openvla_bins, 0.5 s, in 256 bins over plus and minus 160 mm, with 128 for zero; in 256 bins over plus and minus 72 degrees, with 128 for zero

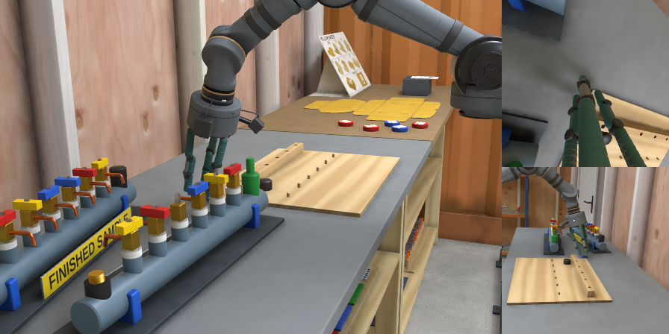R -106 39 1216, -20 86 47, -69 -46 55, 36. Base. Camera 397, -2 -96 -27

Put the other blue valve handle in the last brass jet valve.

126 138 133 128 128 128 71 128 128 128
